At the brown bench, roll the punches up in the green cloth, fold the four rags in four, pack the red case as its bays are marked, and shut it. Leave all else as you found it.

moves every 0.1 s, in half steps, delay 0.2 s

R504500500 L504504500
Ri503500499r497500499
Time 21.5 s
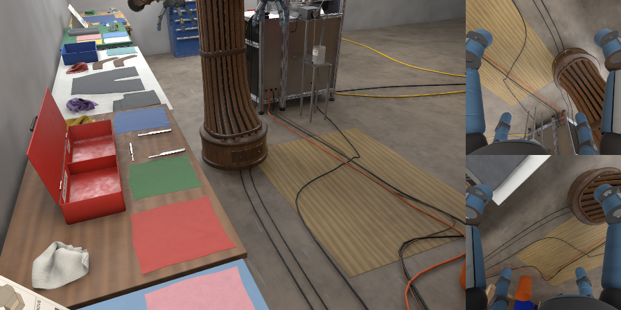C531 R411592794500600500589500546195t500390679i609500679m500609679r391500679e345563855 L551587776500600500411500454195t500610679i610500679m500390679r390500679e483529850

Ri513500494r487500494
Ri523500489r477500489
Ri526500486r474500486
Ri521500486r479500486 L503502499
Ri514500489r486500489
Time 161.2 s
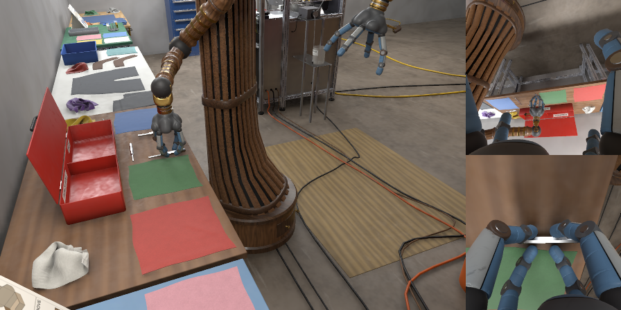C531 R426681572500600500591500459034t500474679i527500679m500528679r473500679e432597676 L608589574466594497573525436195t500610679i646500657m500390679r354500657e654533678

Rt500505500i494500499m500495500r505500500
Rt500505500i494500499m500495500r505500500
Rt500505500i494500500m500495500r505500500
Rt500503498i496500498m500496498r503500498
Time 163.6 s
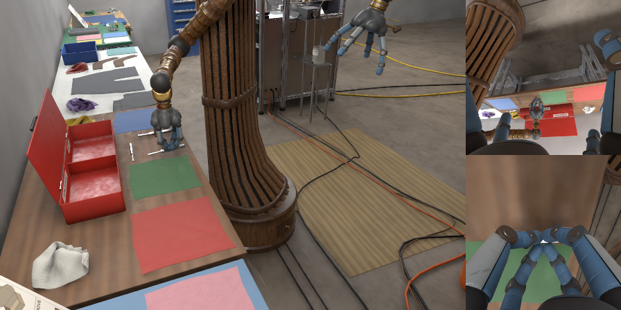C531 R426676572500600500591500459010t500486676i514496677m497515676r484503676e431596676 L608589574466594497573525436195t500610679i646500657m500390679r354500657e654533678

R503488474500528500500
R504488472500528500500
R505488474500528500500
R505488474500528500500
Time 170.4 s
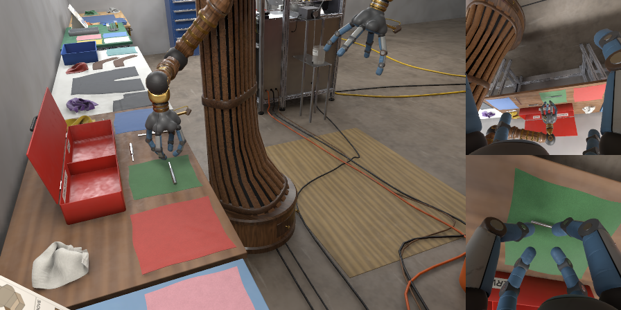C531 R428667547499600500485500401046t500467679i532500679m500533679r467500678e430604650 L608589574466594498573525436195t500610679i646500657m500390679r354500657e654533678

R473498571501468498500e493472564
R475500572501468498500e504478563
R475500572500468500500e502474563
R475498572500468500500e492460561
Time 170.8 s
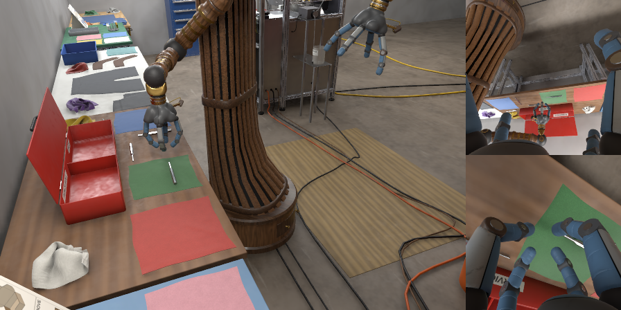C531 R423666563500600500510500400046t500467679i532500679m500533679r467500678e428597666 L608589574466594497573525436195t500610679i646500657m500390679r354500657e654533678

R475496574502468501500e478440560
R473498573503466499500e481438557 L499496504
R473498573501466498500e492446557
R475498572501468498500
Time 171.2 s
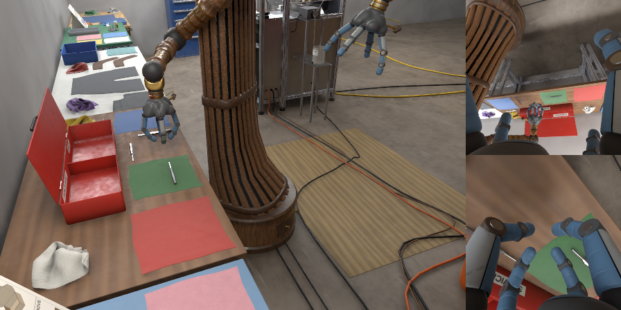C531 R418666578499600500534500406046t500467679i532500679m500533679r467500678e426588680 L608589574466594497573525436195t500610679i646500657m500390679r354500657e654533678

R475498572500468500500e495442554
R479498563500472500500e490440543
R488498538500484500500e493462523
hold
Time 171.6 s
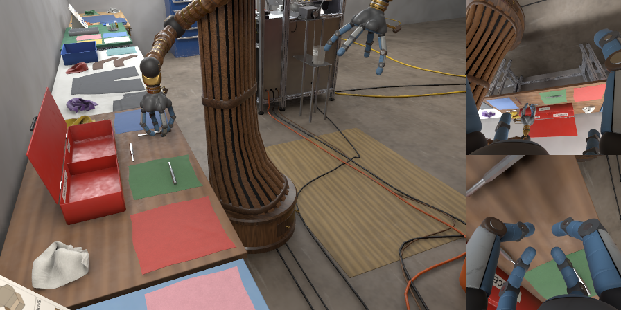C531 R413666594499600500557501418046t500467679i532500679m500533679r467500678e425576693 L608588574466594497573525436195t500610679i646500657m500390679r354500657e654533678

R499500502
hold
hold
hold
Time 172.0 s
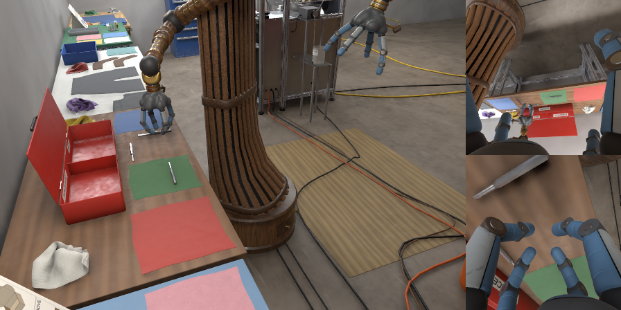C531 R412666596499600500560500420046t500467679i532500679m500533679r467500678e425571697 L608589574466594497573525436195t500610679i646500657m500390679r354500657e653532677

hold
hold
hold
hold
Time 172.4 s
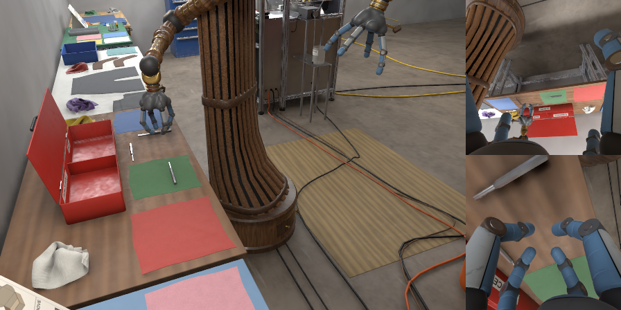C531 R412666596499600500560500420046t500467679i532500679m500533679r467500678e425571697 L608588574466594497573525436195t500610679i646500657m500390679r354500657e654532678

B499501500
B493507498
B483518496
B473529494
B466537493
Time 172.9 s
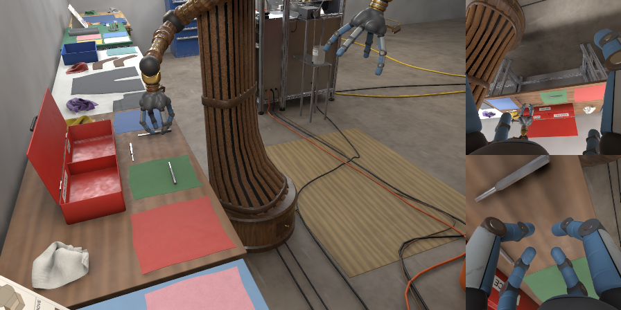C531 R411667598499600501560501420046t500467679i532500679m500533679r467500678e424571698 L607589575466594498572525436195t500610679i646500657m500390679r354500657e653532679

B461542492
B461542492
B464538492
B471531493
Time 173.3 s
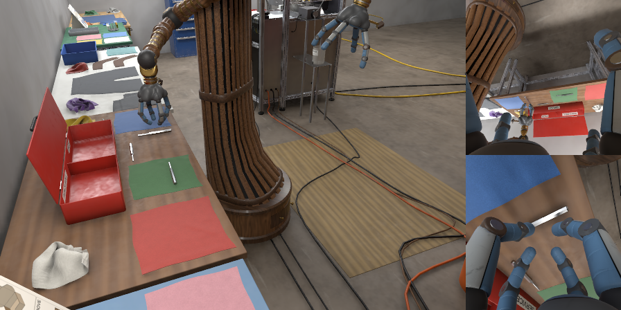C531 R403666624499600500558500419046t500467679i532500679m500533679r467500678e420570721 L599588597466594498571524434195t500610679i646500657m500390679r354500657e648532697

B479522495
B489511498
hold
hold
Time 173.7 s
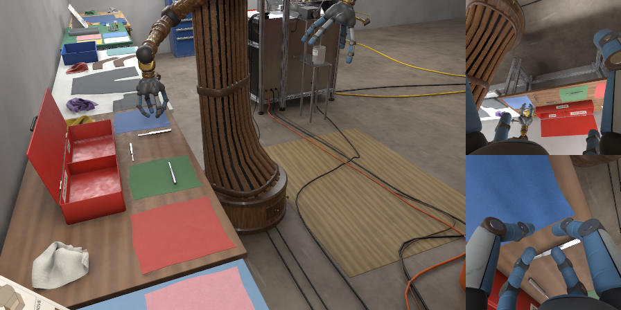C531 R397666643499600499557500418046t500467679i532500679m500533679r467500678e415571740 L592588612466594499570524433195t500610679i646500657m500390679r354500657e642533711

hold
hold
hold
hold
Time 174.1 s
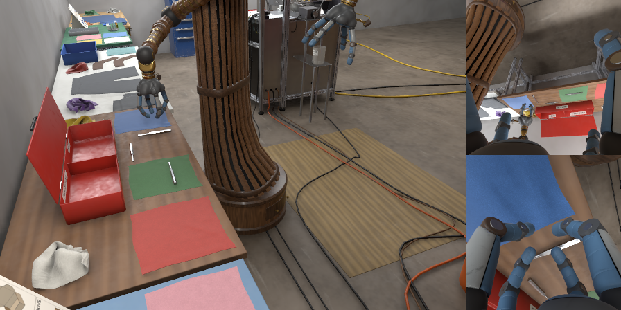C531 R397666641499600500557501418046t500467679i532500679m500533679r467500678e414571741 L593589610466594499570525433195t500610679i646500657m500390679r354500657e642532712

hold
hold
hold
R501500498500498500500
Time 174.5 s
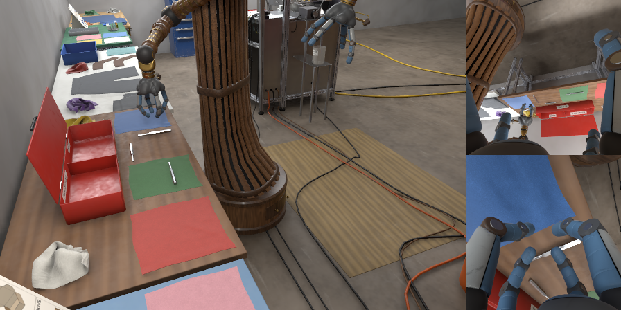C531 R397666642499600500557500418046t500467679i532500679m500533679r467500678e414571742 L592588612466594499570525433195t500610679i646500657m500390679r354500657e642532713

R504500484500486500500e499518485
R508502467500474500500e500536470
R512502457500468500500e501544462
R512502456500466500500e500542460
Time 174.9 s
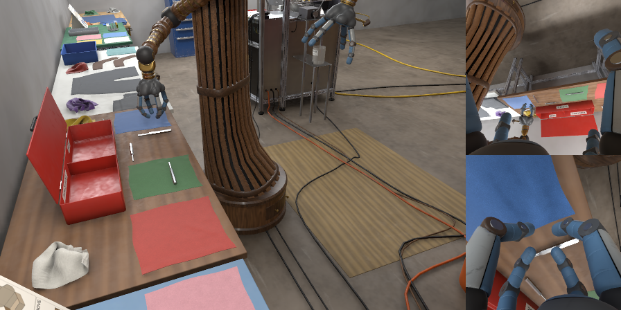C531 R398666639499600500562500422046t500467679i532500679m500533679r467500678e414572740 L592589611466594499570525433195t500610679i646500657m500390679r354500657e642532713

R512504456500468500500e502542460
R512502456500468500500e503540458
R512502457500468500500e503540458
R510502461500470500500e504536461
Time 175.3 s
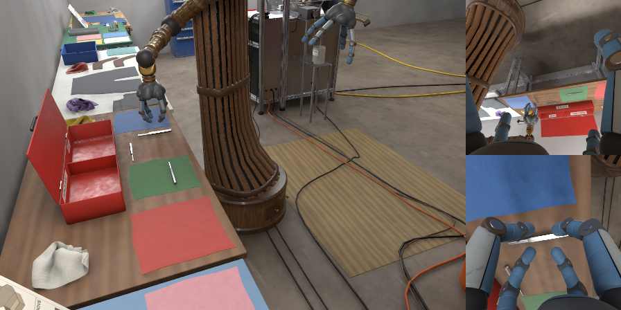C531 R401667629500600500580500440046t500467679i532500679m500533679r467500678e414581732 L592589611466594499570525433195t500610679i646500657m500390679r354500657e642532713

R508502478498482499500e503522475
R503500493498494499500e501508492
hold
hold
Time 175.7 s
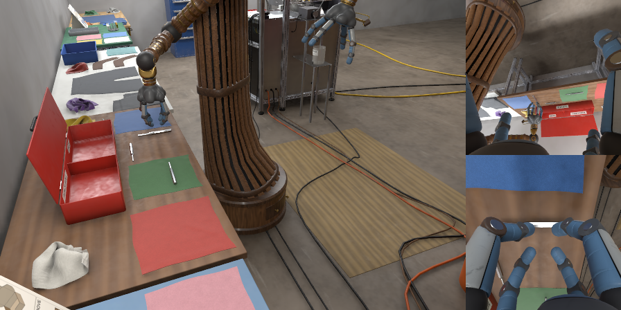C531 R403668622500600500589500455046t500467679i532500679m500533679r467500678e415588725 L592589611466594499570525433195t500610679i646500657m500390679r354500657e642532713

hold
hold
R500512504e518522496
R500524504t500501500e536540496
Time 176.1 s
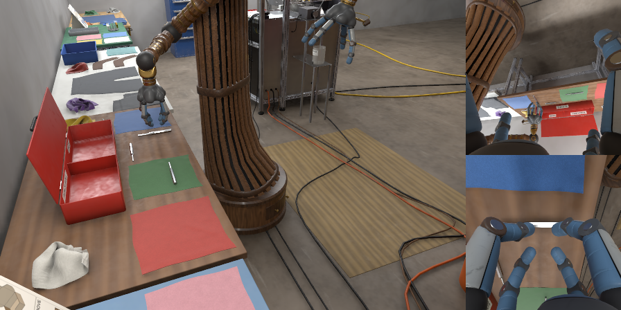C531 R403668622500600500589500455046t500467679i532500679m500533679r467500678e415588725 L592588611466594499570525433195t500610679i646500657m500390679r354500657e642533713

R500528504m500499500r501500500e529534496
R500528506e516518497
R500530506
R500528506r499500500
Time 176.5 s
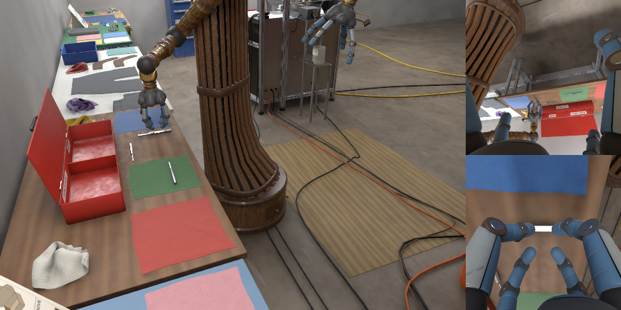C531 R403673622501600500589500455045t500468679i532500679m500533679r468500678e420594725 L593589611466594499570525433195t500610679i646500657m500390679r354500657e642533713

R500522504t500501500i499500500m500499500r501500500
R501512503
R499508502r501500500
R499508504i499500500m500499500
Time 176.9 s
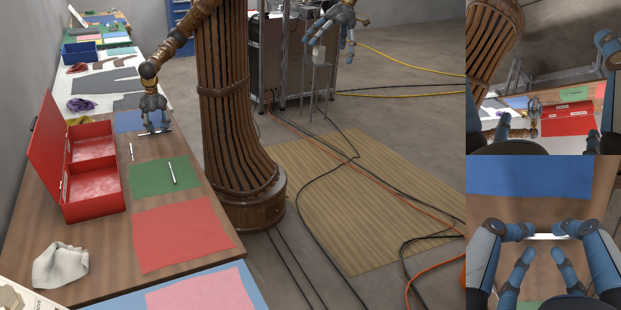C531 R403679623501600500589500455044t500468679i532500679m500532679r468500678e422595724 L592588611466594499570525433195t500610679i646500657m500390679r354500657e642532713

R499510504
R499510502
hold
hold
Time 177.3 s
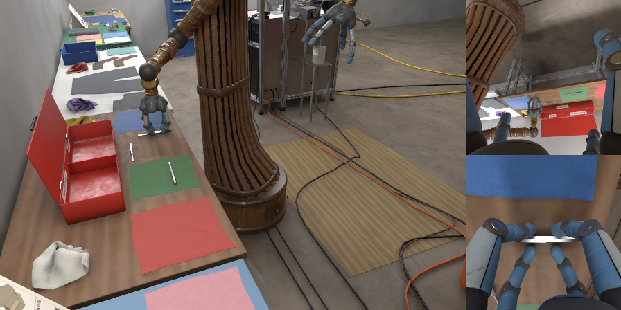C531 R403681623500600500589500455043t500469679i531500679m500531679r469500678e422596724 L592589611466594499570525433195t500610679i646500657m500390679r354500657e642532713

hold
Rt500505500i495500500m500495500r504500500
hold
Rt500505500i495500500m500495500r504500500
Rt500505500i495500500m500495500r504500500
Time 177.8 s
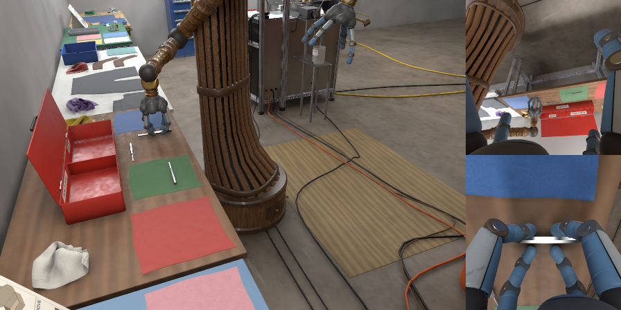C531 R403681623500600500589500455038t500471679i529500679m500529679r470500679e423596724 L592589611466594499570525433195t500610679i646500657m500390679r354500657e642533713

Rt500505500i495500500m500495500r504500500
Rt500505500i495500500m500495500r504500500
Rt500505500i494500500m500495500r505500500
Rt500501500i494500500m500499500r505500500
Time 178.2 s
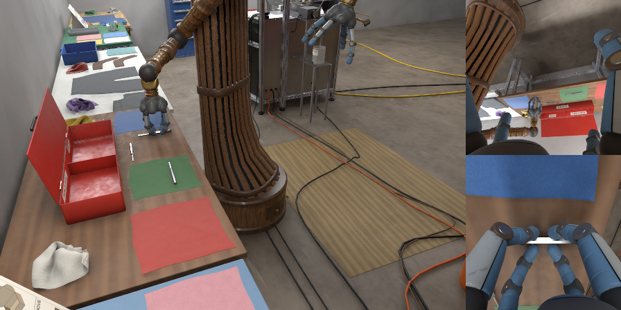C531 R403681623500600500589500455026t500478679i523500679m500523679r475500679e423596724 L592588611466594499570525433195t500610679i646500657m500390679r354500657e642532713

Rt500499499i499500499r502500500
Rt500506497i493501496m501492496r506500497
Rt500511495i487501492m501485492r512499493
Rt500514494i482501490m501481490r516499491
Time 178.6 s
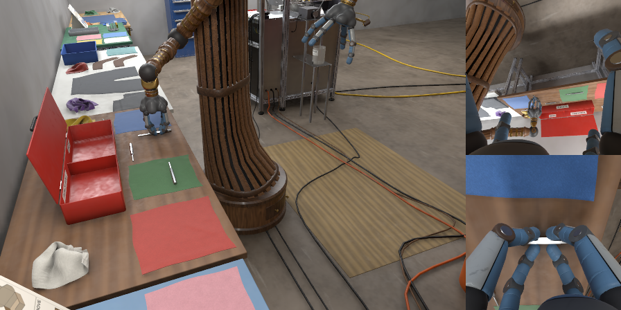C531 R403681623500600500589500455024t500479679i520499680m499522679r478500679e423596724 L592588611466594499570525433195t500610679i646500657m500390679r354500657e642532713

Rt500510495i487502493m502486493r512498494
Rt500505497i489502494m503489494r509498495
Rt500506497i489503494m503489494r510497495
Rt500507496i488503493m504488493r511497494
hold
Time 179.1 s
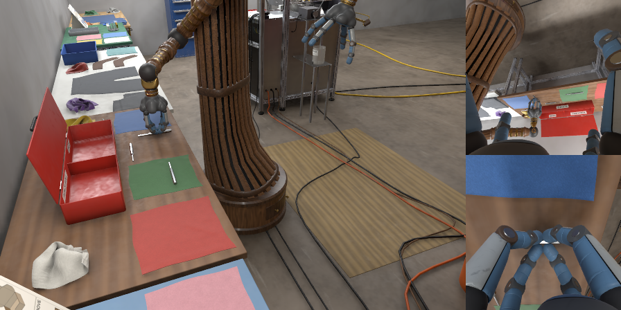C531 R403681623500600500589500455010t500486676i514497676m496515676r483503676e422596724 L593589611466594499570525433195t500610679i646500657m500390679r354500657e642532713

R499498504
R499492504
R499486502
R499482502t500505497i490503494m504490494r509497495
R499482502
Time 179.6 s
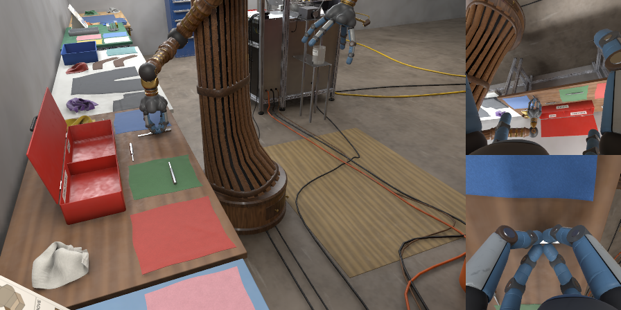C531 R403680623500600500589500455009t500486676i514496676m496515676r483503676e422596724 L592589611466594499570525433195t500610679i646500657m500390679r354500657e642533713

R499480502m504489494r509497494
R502478494500504500500t500507496i488504493m504488493r511497493
R507478481500512500500
R514478469500516500500
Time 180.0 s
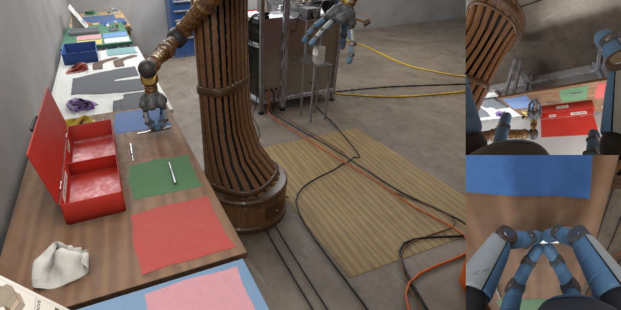C531 R403676623500600500589500454009t500486676i514496676m496515676r484503676e422595725 L592588611466594499570525433195t500610679i646500657m500390679r354500657e642532713

R513478466500518500500
R513478466500518500500
R513476466500518500500
R514482463500522500500
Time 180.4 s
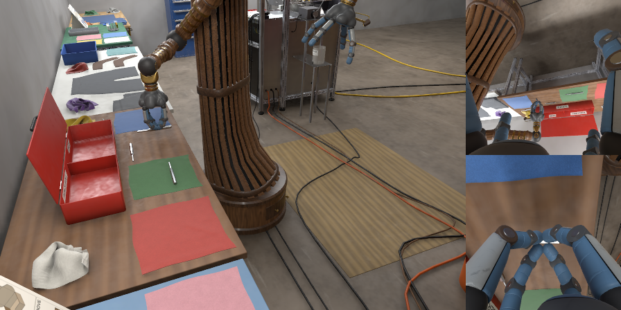C531 R405672616500600500583500444009t500486676i514496676m496515676r484503676e421598719 L592589611466594499570525433195t500610679i646500657m500390679r354500657e642532713

R516490451500528500500
R517496442500530500500e516538435
R519500439499530502500
R519500439499532502500
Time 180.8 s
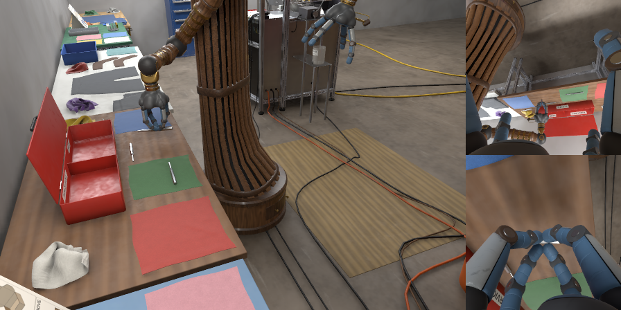C531 R409669605501600500571500429009t500486676i514496676m496515676r484503676e422603710 L592588611466594499570525433195t500610679i646500657m500390679r354500657e642532713

R520498441500532500500
R517496442498532499500
R518498441497532501500
R518498441499532502500
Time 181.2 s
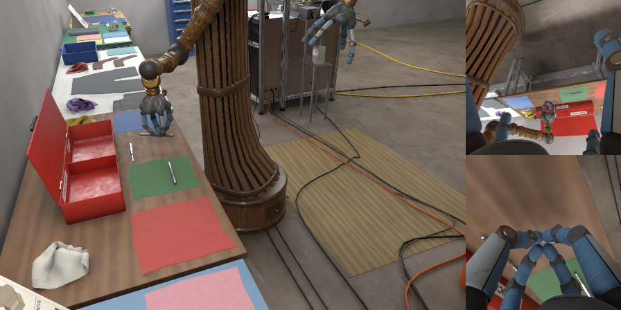C531 R413669592501600501552500414009t500486676i514496676m496515676r484503676e425610696 L592589611466594499570525433195t500610679i646500657m500390679r354500657e642532713

R520498441499530502500
R518498441499530502500
R518498441497532501500
R517496442497532501500
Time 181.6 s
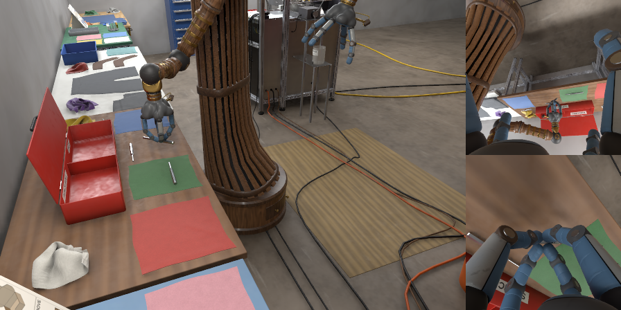C531 R417669578500600501530501405009t500486676i514496676m496515676r484503676e428613682 L592589611466594499570525433195t500610679i646500657m500390679r354500657e643532713

R517496442497532501500
R518496441498532499500
R518498441498532499500
R518498441499530502500
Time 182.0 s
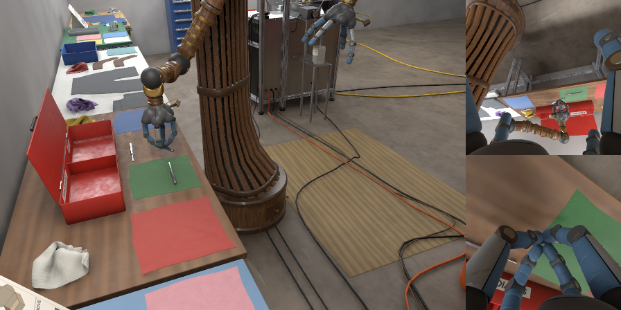C531 R421669564500600501505501400009t500486676i514496676m496515676r484503676e430614669 L592588611466594499570525433195t500610679i646500657m500390679r354500657e643532713

R518496441499530502500
R518496441497532501500
R517496442497532501500
R517496442497532501500
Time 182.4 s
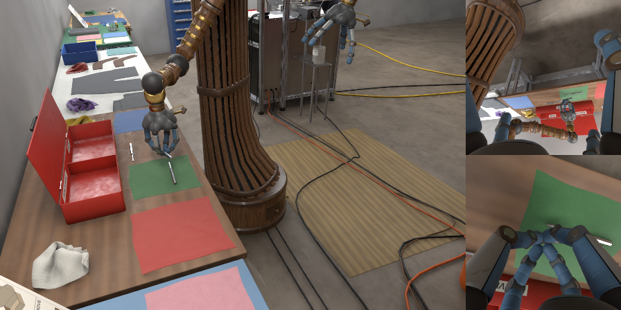C531 R425669550500600501481501402009t500486676i514496676m496515676r484503676e430612655 L592589611466594499570525433195t500610679i646500657m500390679r354500657e643532713

R518496441497532501500
R516500451498524499500e513488447
R511506466
R508510479
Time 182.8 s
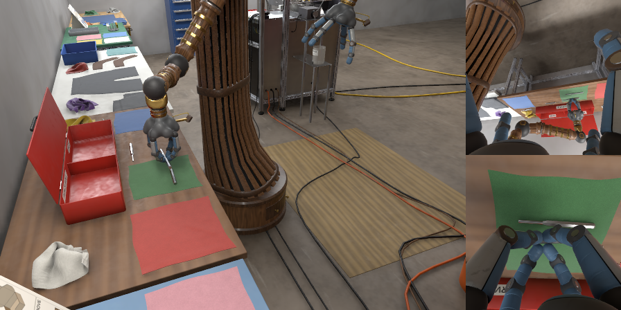C531 R429669537500600501458501409009t500486676i514496676m496515676r484503676e431609642 L592588611466594499570525433195t500610679i646500657m500390679r354500657e643532713

R506510485497500501500
R506510483
R507512481
R506508485
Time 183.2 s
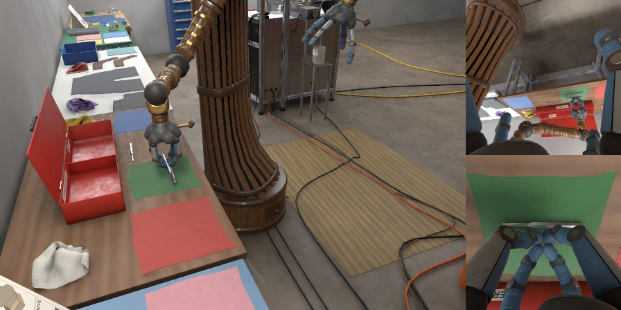C531 R431672531500600500456500410009t500486676i514496676m496515676r484503676e433608636 L592588611466594499570525433195t500610679i646500657m500390679r354500657e643532713

hold
hold
hold
hold
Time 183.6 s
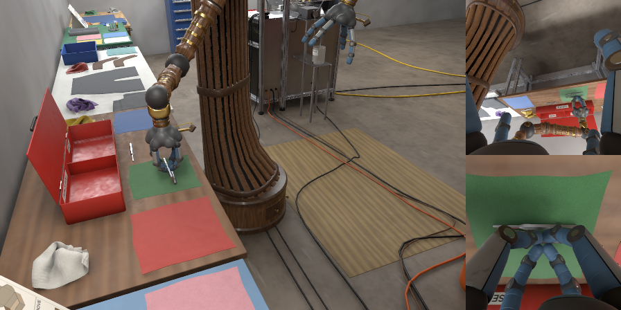C531 R432674528500600500456500410009t500486676i514496676m496515676r484503676e433606633 L593589611466594499570525433195t500610679i646500657m500390679r354500657e643532713

hold
hold
R499496504
hold
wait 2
